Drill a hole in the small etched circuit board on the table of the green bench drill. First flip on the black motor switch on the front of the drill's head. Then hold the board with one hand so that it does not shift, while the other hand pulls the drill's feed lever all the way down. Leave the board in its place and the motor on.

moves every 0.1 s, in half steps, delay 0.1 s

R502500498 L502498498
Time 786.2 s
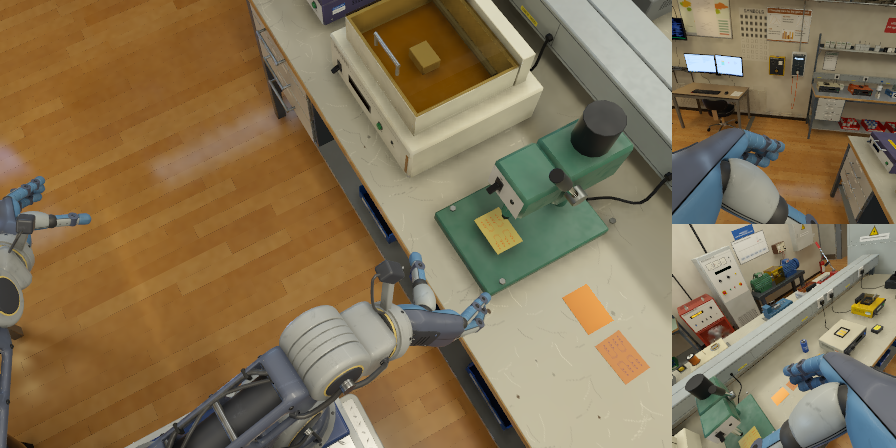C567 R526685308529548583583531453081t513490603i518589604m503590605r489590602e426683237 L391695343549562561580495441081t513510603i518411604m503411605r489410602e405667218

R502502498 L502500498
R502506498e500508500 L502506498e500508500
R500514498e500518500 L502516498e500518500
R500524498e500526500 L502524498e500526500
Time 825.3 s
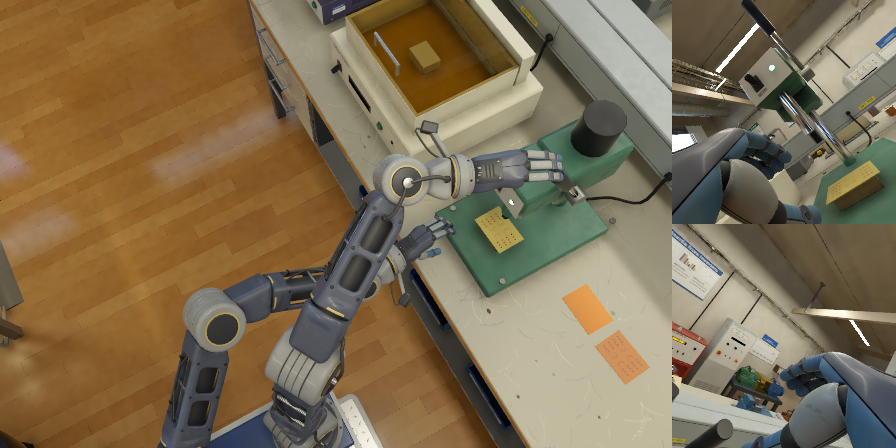C567 R564714362568568526573433484070t513498605i517581605m503580606r490581602e475741293 L543822375573561531456576452050t513492604i518430605m503430605r489429602e428782321

hold
hold
hold
hold
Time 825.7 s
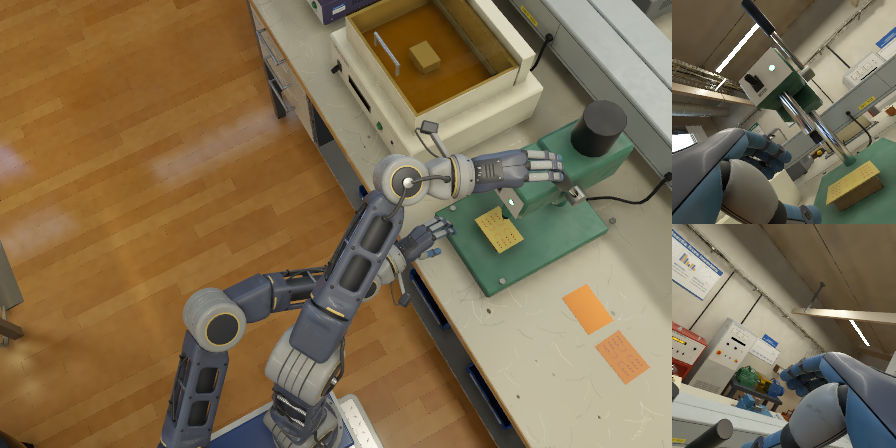C567 R564714362568568526573433484070t513498605i517581605m503580606r490581602e475741293 L543822375573561531456576452050t513492604i518430605m503430605r489429602e428782321

hold
hold
hold
hold
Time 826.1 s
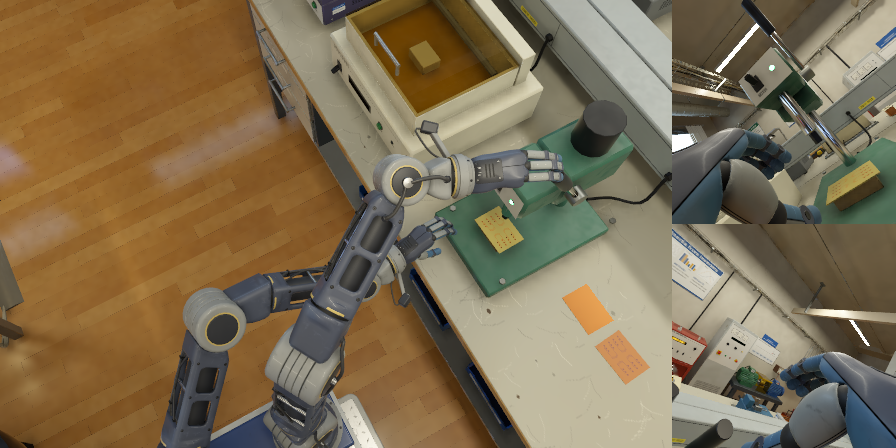C567 R564714362568568526573433484070t513498605i517581605m503580606r490581602e475741293 L543822375573561531456576452050t513492604i518430605m503430605r489429602e428782321

hold
hold
hold
hold
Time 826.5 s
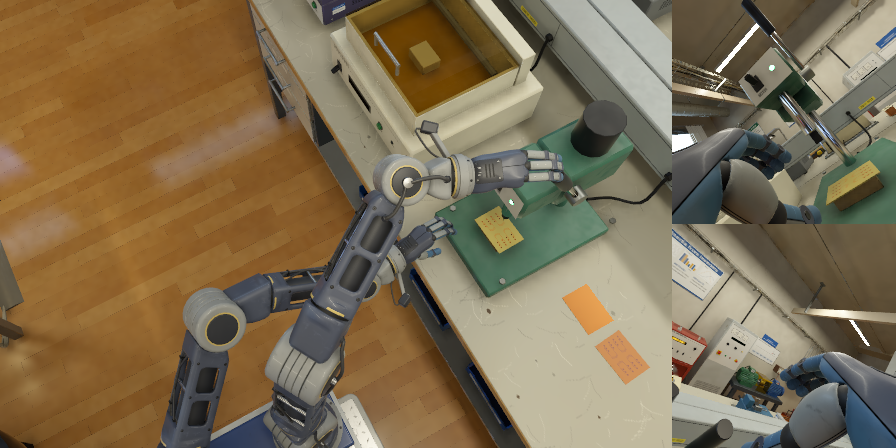C567 R564714362568568526573433484070t513498605i517581605m503580606r490581602e475741293 L543822375573561531456576452050t513492604i518430605m503430605r489429602e428782321

done
